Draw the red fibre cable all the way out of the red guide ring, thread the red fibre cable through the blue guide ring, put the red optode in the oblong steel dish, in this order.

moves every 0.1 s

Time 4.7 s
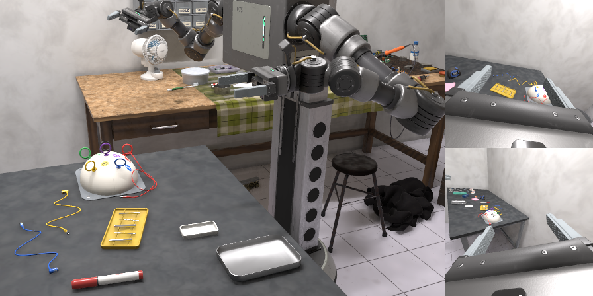C523 R403565705471507404411461524110e470601786 L502573518405507469469502595110e627592539

hold
R498502498499501498500
R495506495497502494496
R491512490495504490500
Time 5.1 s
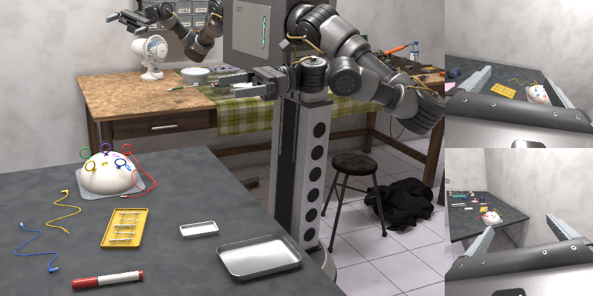C523 R402567704470506405410467527106e469602785 L502573518405507469469502595110e627592539

R488516487494505486494
R486518485493506483500
R485519484492506483500
R486520484492506483500
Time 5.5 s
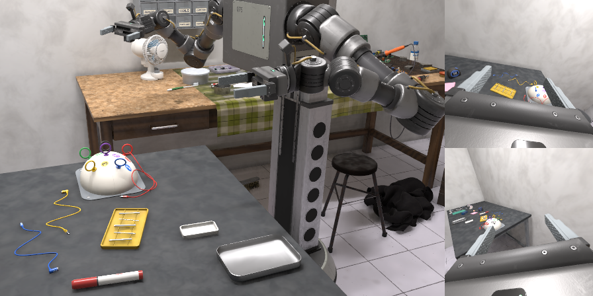C523 R396575697463504407407492536104e469607780 L502573518405507469469502595110e627592539

R486520484493506482495
R485519484493507483500
R486519484493507483500
R486520484492506483500
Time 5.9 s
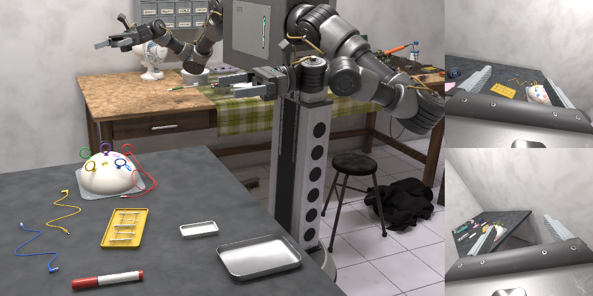C523 R390583690456505410412520544099e467613774 L502573518405507469469502595110e627592539

R487520484492506483495
R488520482493506483500
R489519481493507482500
R490518480493507482500
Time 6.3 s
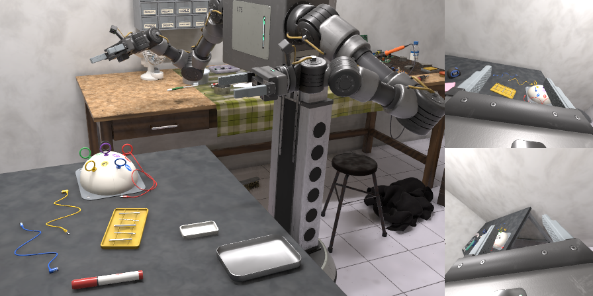C523 R385591682450508414425546548094e465619767 L502573518405507469469502595110e627592539

R492519479493506483495
R493519478493506483500
R494519476493506482500
R495518475494506482500e493513474
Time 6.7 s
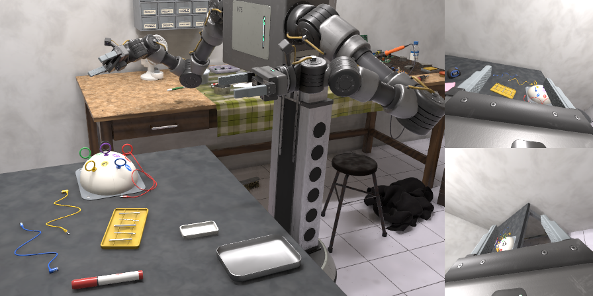C523 R382599673446513417442566548089e463624758 L502573518405507469469502595110e627592539

R496518474494506483495e494512473
R498518472494506483500e494511474
R500517471494506482497e494510474
R502516469494506482500
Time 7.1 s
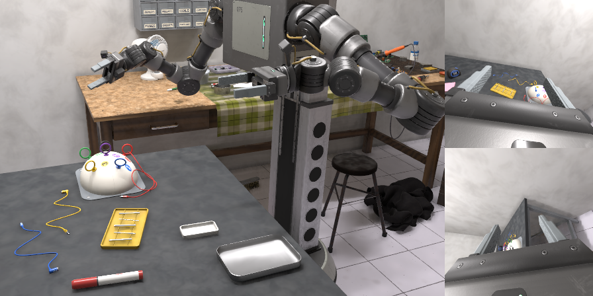C523 R381607660443521421469584545081e461629747 L502573518405507469469502595110e627592539

R503516468494506482497
R504517467494506482500
R505516466494506482497
R507515465494506482500
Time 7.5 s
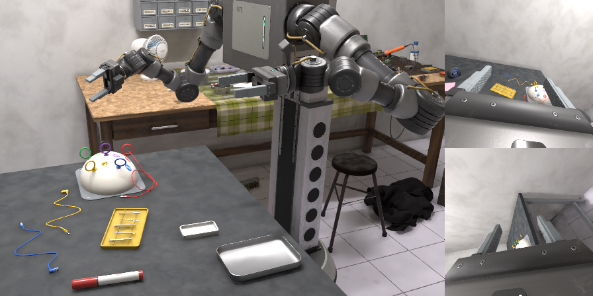C523 R383614645443530424497592539075e459633733 L502573518405507469469502595110e627592539

R509514464495506483496
R512513463495507483500e502507460
R514512463495508482497e504507458
R517511462496508482500e506506457
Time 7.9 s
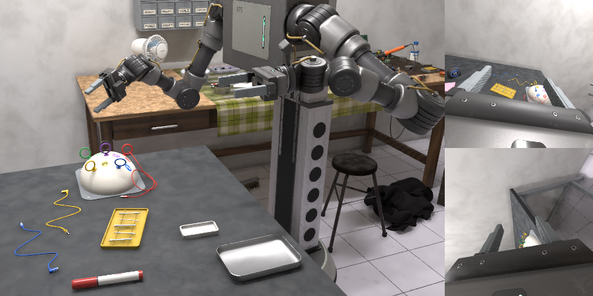C523 R389620630444539427525592531068e460636717 L502573518405507469469502595110e627592539

R519509461497509483495
R523507460497509483500
R526506460497510483496
R529504458498511483500
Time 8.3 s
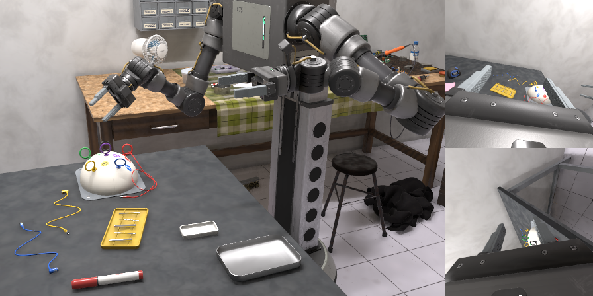C523 R399623613445550433551583522059e465637699 L502573518405507469469502595110e627592539

R532503458499511484495
R535502459499511485500
R535504463498511486500
R537505466498512488492
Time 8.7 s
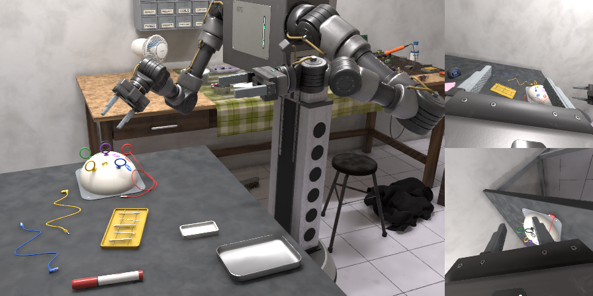C523 R414624596447561441570570510047e458633693 L502573518405507469469502595110e627592539

R540506470498513492500
R542507474498514495491
R546509478498515497500e468461464
R548511481498517499493
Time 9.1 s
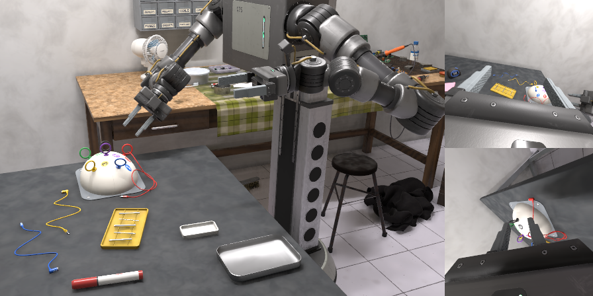C523 R432627586438563453574566491031e437616684 L502573518405507469469502595110e627592539

R540514483498518500500
R526517484498517501497
R504520487498515502500
R486520490498513502500
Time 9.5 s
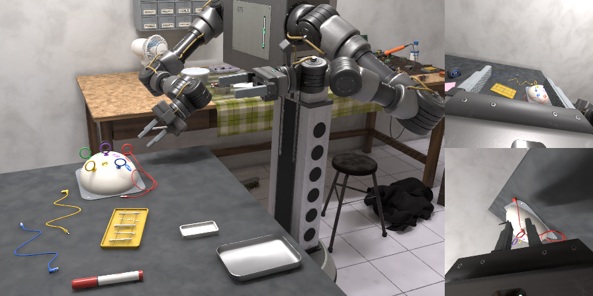C523 R439635580426559467567568471027e439606666 L502573518405507469469502595110e627592539

R482516494499510500500
R487510497500506500500
R494505498
R498501499
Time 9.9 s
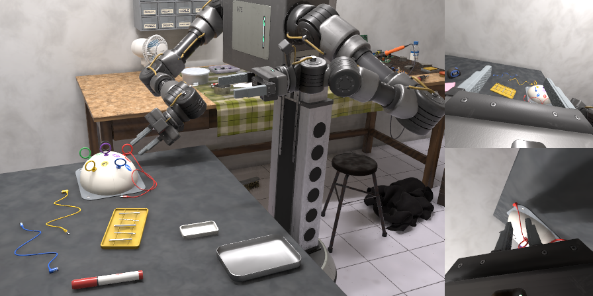C523 R434639579424559473565568465027e440605663 L502573518405507469469502595110e627592539

hold
hold
R497503500499500500496
R493506498499500500489
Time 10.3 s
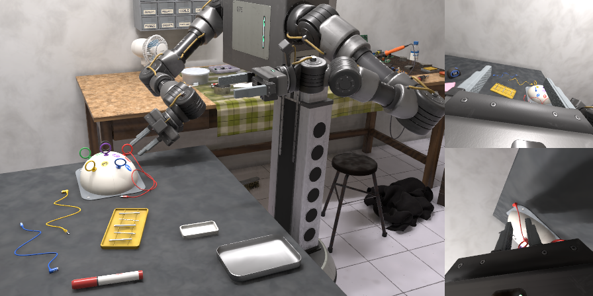C523 R433640579424559472565568465027e440605663 L502573518405507469469502595110e627592539

R488510496
R484512495500500499487
R485512496
R488510497
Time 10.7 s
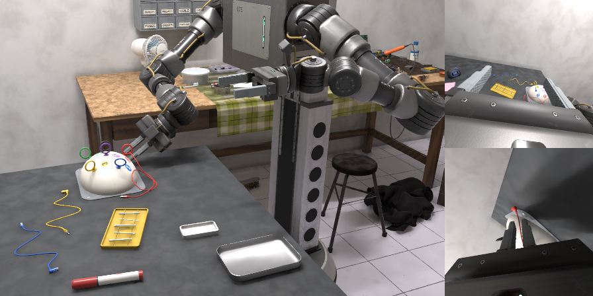C523 R427644577424559473565567465013e440606664 L502573518405507469469502595110e627592539

R491507497
R493505497
R496503498
hold
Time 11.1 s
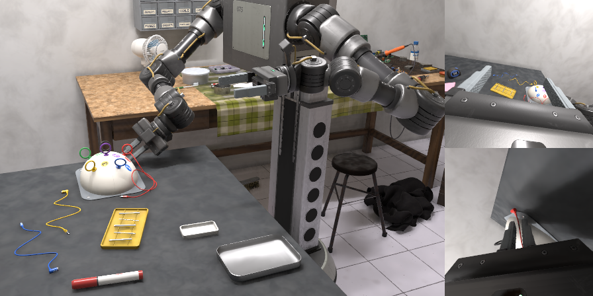C523 R425646576424559472565567465013e440606664 L502573518405507469469502595110e627592539

hold
R499501500500500500487
hold
hold
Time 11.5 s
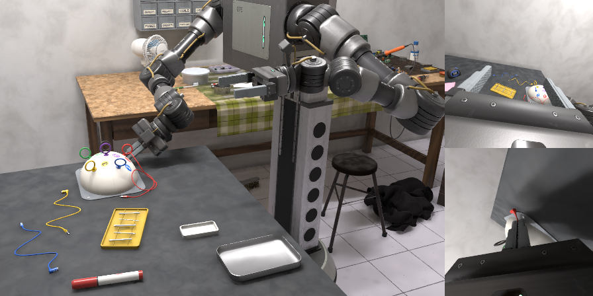C523 R425647576424559473565567465001e440606664 L502573518405507469469502595110e627592539

hold
hold
hold
hold
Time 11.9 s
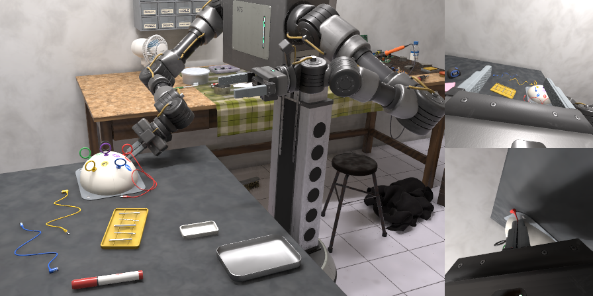C523 R425646576424559472565567465001e440606664 L502573518405507469469502595110e627592539

Re500497497
hold
Re501496493
Re503496491
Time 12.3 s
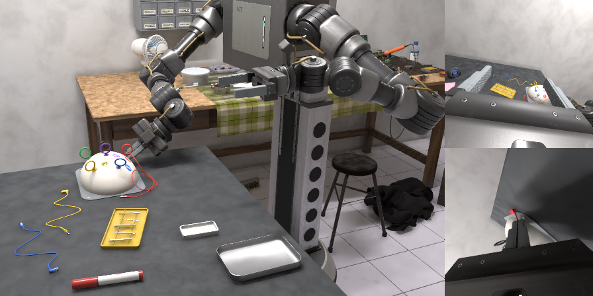C523 R425646576424559472565567465001e440604662 L502573518405507469469502595110e627592539

Re503495490
Re504495489
Re504493488
Re504491487
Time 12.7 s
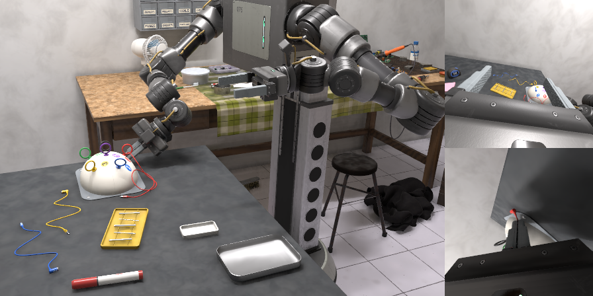C523 R425646576424559472565567465001e442602658 L502573518405507469469502595110e627592539

R500500500e504489485
Re504488484
Re504485483
Re503481483
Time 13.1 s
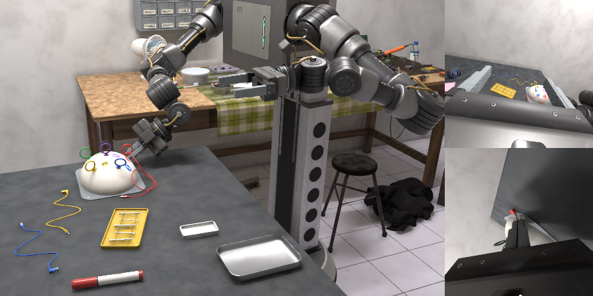C523 R425646576424559472565567465001e443596651 L502573518405507469469502595110e627592539

Re503478482
Re502475482
R501500500e502474482
Re503471482
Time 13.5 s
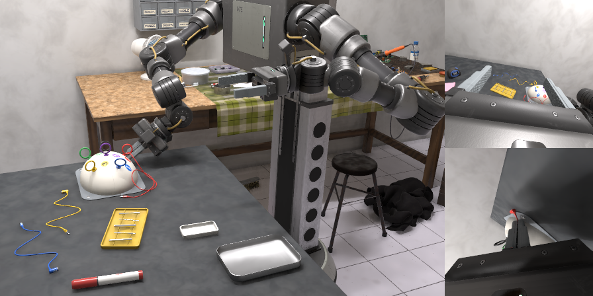C523 R425647576424559472565567465001e444586644 L502573518405507469469502595110e627592539

Re504470482
R501497501e505469483
R502491503e505467484
R503484505e507460483
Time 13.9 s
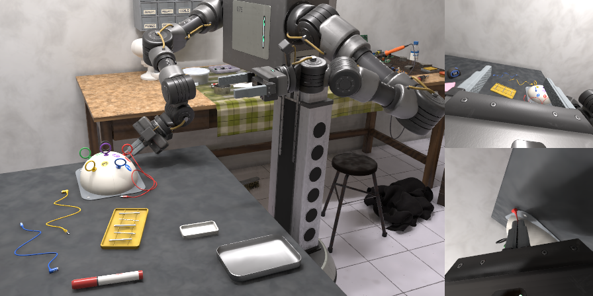C523 R425644576424559472565567465001e446573637 L502573518405507469469502595110e627592539

R503478508501499500500e506451484
R499473513503497502500e503450489
R492472520506495504500e495456497
R485472525509492505500e488461508
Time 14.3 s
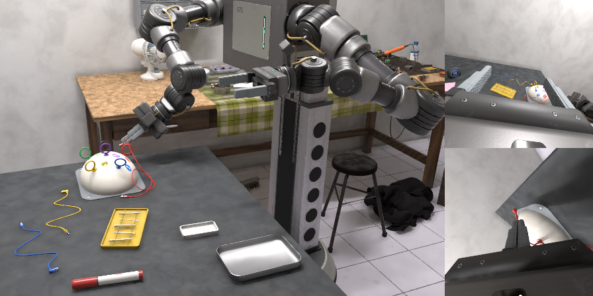C523 R423633583423557470564572472000e447554633 L502573518405507469469502595110e627592539

R479472529511489507500e482464514
R477472530512488508500e483462516
R477472530512487508500e487459516
R477471530512487508500e485460520
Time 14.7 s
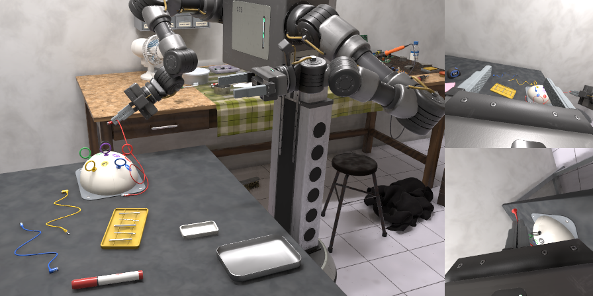C523 R414621595423553466558581496000e440537639 L502573518405507469469502595110e627592539

R477472531512488508500e482466525
R476472531512488508500e480468530
R476473531512487508500e480468534
R477473530511487508500e477470541
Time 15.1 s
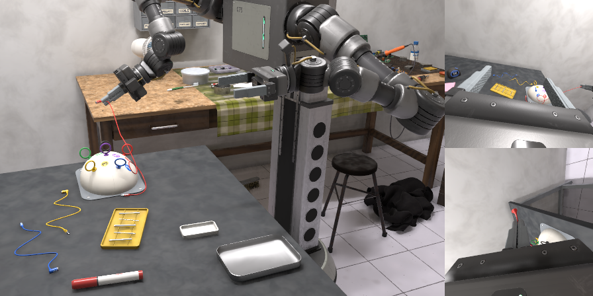C523 R404609608424551460546586521000e432523651 L502573518405507469469502595110e627592539

R477472530511487508500e473477550
R477472531511487508500e471479561
R477472531511487508500e468488574
R477472530512487508500e465503590
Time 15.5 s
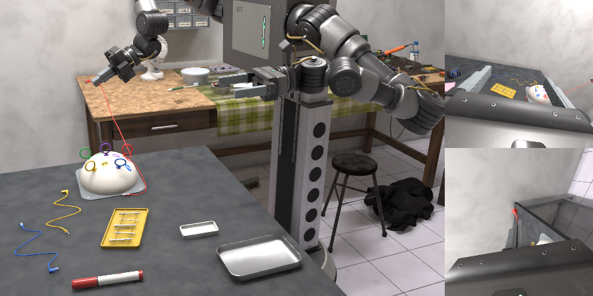C523 R394597621426549454530586542000e419514676 L502573518405507469469502595110e627592539

R477473530512487508500e468517601
R476473531511487509500e480518600
R477472532511487509500
R478471531511487509500
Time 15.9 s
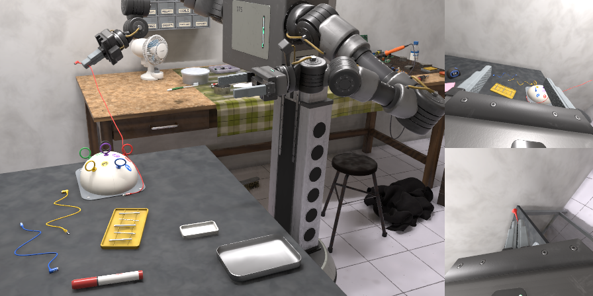C523 R384586634428548449510579560000e410519716 L502573518405507469469502595110e627592539

R479472529512486508500
R478472530512486508500
R477473530511486508500
R477473531511486509500
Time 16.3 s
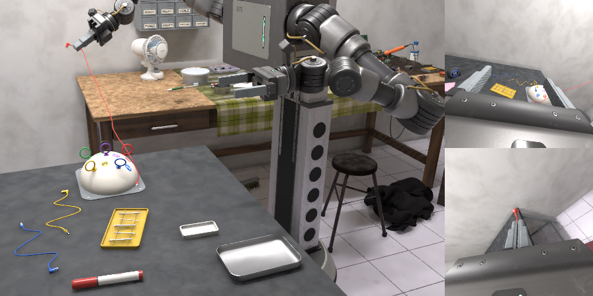C523 R374574647433549443488568572000e415523745 L502573518405507469469502595110e627592539

R478473531512487509500e519504542
R478473530512487509500e519501535
R477472530512487508500
R477473531511487508500
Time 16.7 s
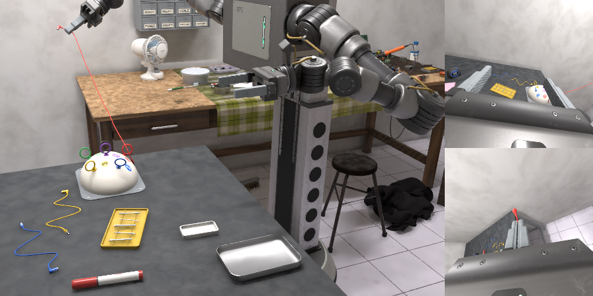C523 R364563659439551439466552578000e423525760 L502573518405507469469502595110e627592539

R477473532511487509500
R479475531511488508500
R480475528511489508500
R483479522509491507500
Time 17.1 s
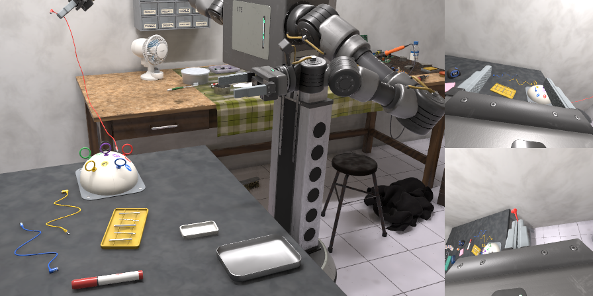C523 R355552672443553437447535577000e427525767 L502573518405507469469502595110e627592539

R488486516507493504500
R493492510504496502500
hold
hold
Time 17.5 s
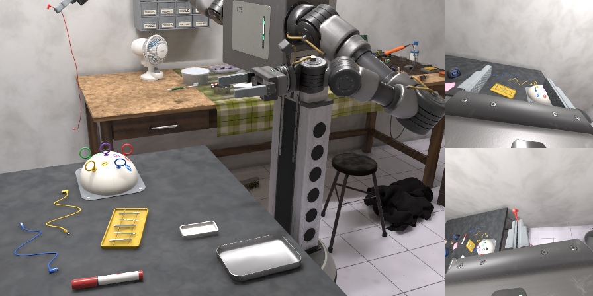C523 R353549675445554437442530576000e428524768 L502573518405507469469502595110e627592539

hold
hold
R500500500
hold
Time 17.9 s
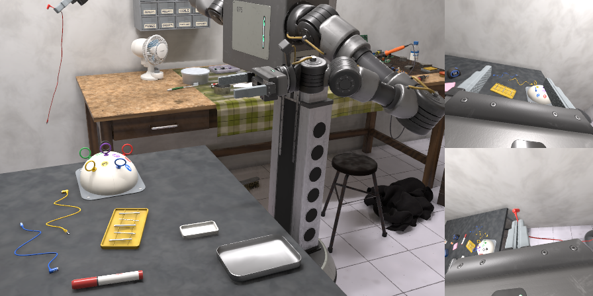C523 R353549675445554437442530576000e428524768 L502573518405507469469502595110e627592539

hold
hold
hold
hold
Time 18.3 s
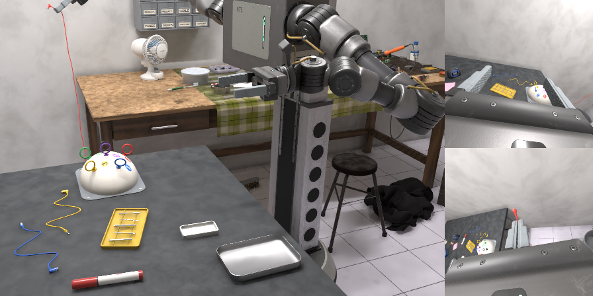C523 R353549675445554437442530576000e428524768 L502573518405507469469502595110e627592539

hold
hold
hold
hold
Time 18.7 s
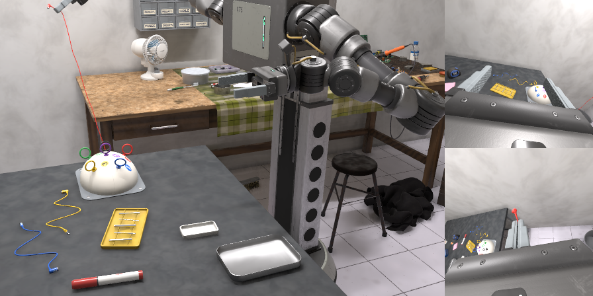C523 R353549675445554437442530576000e428524768 L502573518405507469469502595110e627592539

hold
hold
hold
hold
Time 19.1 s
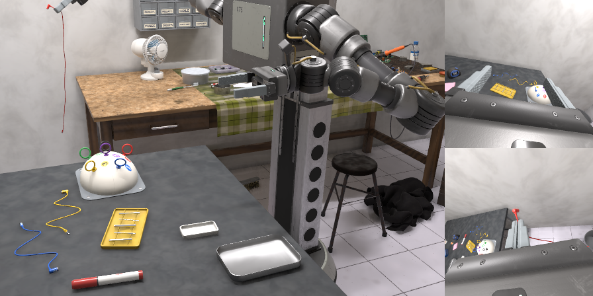C523 R353549675445554437442530576000e428524768 L502573518405507469469502595110e627592539

hold
R504502496501499501500e501496499 L499501500
R508505491503497503500 L497503501499501499496
R514510482505496505500 L494505501498503499500
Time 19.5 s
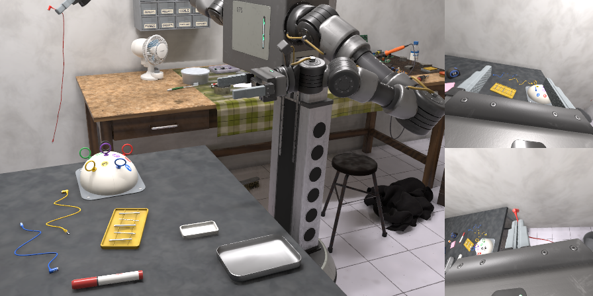C523 R355551673445554437439526575000e428523767 L501573518405508470470503595108e627592539

R520516474506494506500 L491507501498504498492
R526520467507492508500 L487510501497505497500
R529522464508491510500 L485511502496506497495
R531523463509491510500e489491479 L483513502496507497500
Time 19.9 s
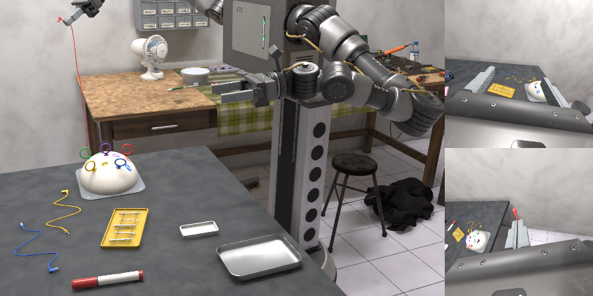C523 R366559659445554437429509570000e425523763 L495578519403510477478508597097e623592536

R531523462510491510500e488487475 L481515503496508496494
R532523461510490510500e486488470 L481515503496509496500
R531524461509490509500e485491466 L481516502495509496495
R531524462509491509500e485491461 L481515503495508495500
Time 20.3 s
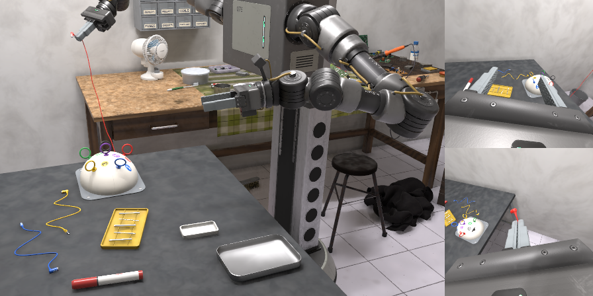C523 R380569643446555437420489559000e419518750 L487584520402515489491516598086e617591531

R531524463509491510500e485492455 L481515503495508495495
R531523462509491510500e486492451 L481515503496508496500
R531524462509490509500e489491445 L481516503496509496494
R531524462510490509500 L481516503495509496500
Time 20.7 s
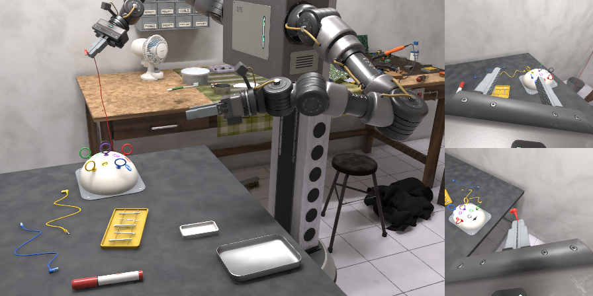C523 R393580627446556437416470545000e414514729 L479591521402521500504523597075e609591526

R531523462509491510500 L482515502495508496495
R532523462509491510500 L482515503495508496500
R531523463509491510500 L482515503496508496495
R531523462509491510500e510497428 L481515503496508496500
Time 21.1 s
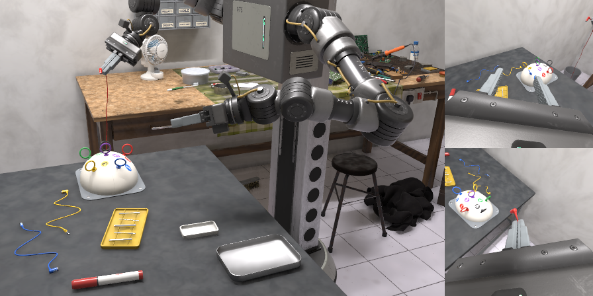C523 R406589611446556437417452529000e413513701 L471597522404527509517528594065e599593523

R531524462509491510500e516498427 L481515502495508495495
R531523462510491510500 L482515502495508495500
R532523462510491510500 L482515502495508496494
R531523462509491510500 L482516503495508496500
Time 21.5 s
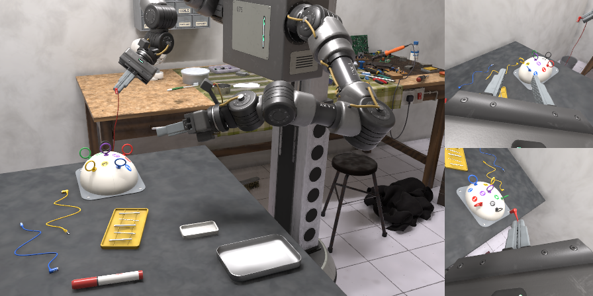C523 R420599595446557438423437510000e422514671 L463604523408534519530534589054e588595520

R530524463509491510500 L482516503495508496495
R530523463509491509500 L482515503495508495500
R531523463509490510500e527523455 L482515503496508495495
R532523463509490510500e520535463 L482515502496508496500
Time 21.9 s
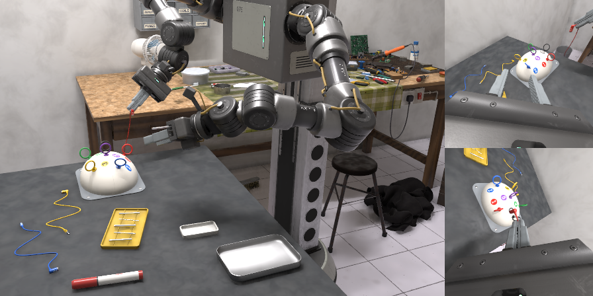C523 R433610579446557438433426490000e434522649 L455611524413541527543537583044e576595518

R530523462509491510500e515544470 L482516503495508496496
R516519464510491510500e511535480 L482515504495508496500
R502515465510490511500e506527489 L483515504495508496500
R484509471508491510500e497518499 L485513505496507496500
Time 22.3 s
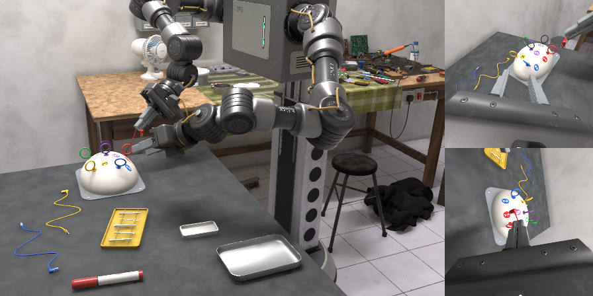C523 R439617563446558439447420471000e439537640 L447617525419547534554540574040e564594518

R472505478507493507500e489513509 L486512507496506496496
R472505483505495505500e490511509 L487512508496506496500
R480507485502496503500 L488512508496506496500
R488510487e497513500 L489511508496506497500
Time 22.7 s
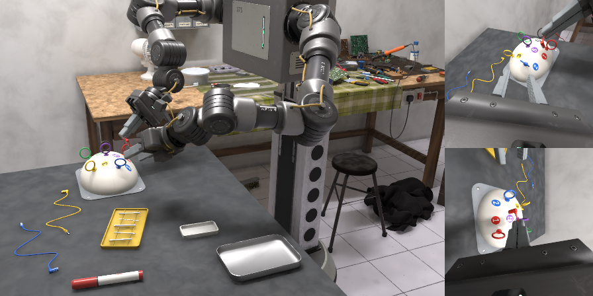C523 R429620555446558439455419463000e437542641 L442623528425554539563540567036e554592518

R493511487e498518500 L490511508496506497500
R494513487500500500500e501519497 L490509508497505497500
R494513488e502518497 L492508506498504498500
R496512489e502518498 L494506505498503499500
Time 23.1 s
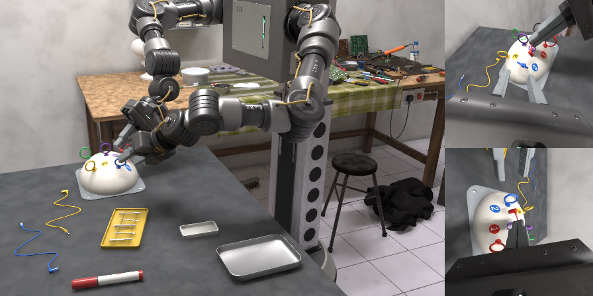C523 R427626550446558439455419463000e438550640 L438627531430558542569540560036e546591519

R498509491e502515499 L497504502499502499500
R499505495e500508499 L498501502499501499500
hold
R500500500 L500500501
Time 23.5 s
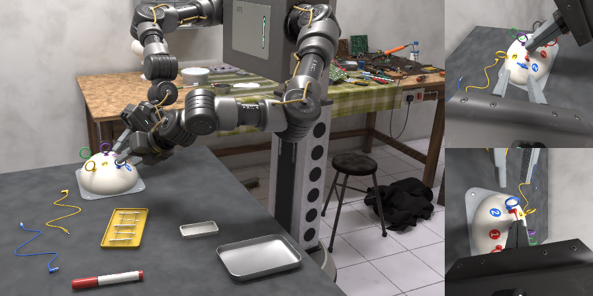C523 R426628548446558439455419463000e438554640 L437627531431559542570541559036e544590519

hold
hold
hold
hold
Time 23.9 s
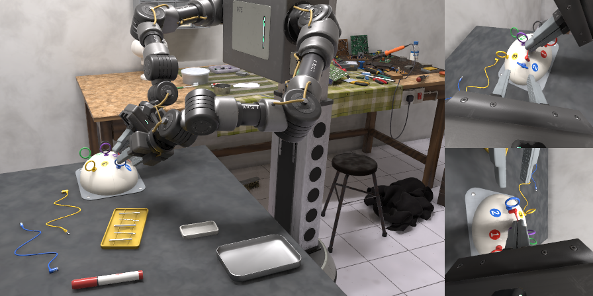C523 R426628548446558439455419463000e438554640 L437627531431559542570541559036e544590519

hold
hold
hold
hold
